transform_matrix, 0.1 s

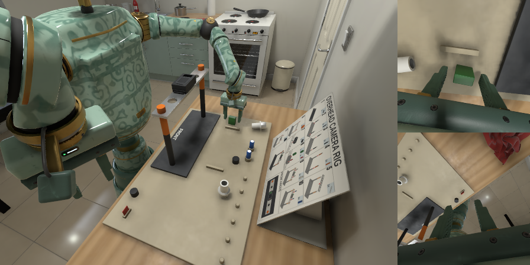R 428 -446 372, -17 8 -98, -46 -89 1, 41. L 493 226 48, 0 0 -100, -100 9 0, 60. Base. Camera 677 -558 632, -33 69 -64, 92 38 -5
right matrix: 0.872 -0.457 -0.173 0.428 -0.450 -0.889 0.081 -0.446 -0.191 0.007 -0.982 0.372; gripper: 0.041
left matrix: -0.090 -0.996 -0.001 0.493 -0.996 0.090 0.004 0.226 -0.004 0.002 -1.000 0.048; gripper: 0.060
base: 0.000 0.000 0.000

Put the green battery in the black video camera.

left matrix: -0.090 -0.996 -0.001 0.493 -0.996 0.090 0.005 0.226 -0.005 0.001 -1.000 0.049; gripper: 0.022
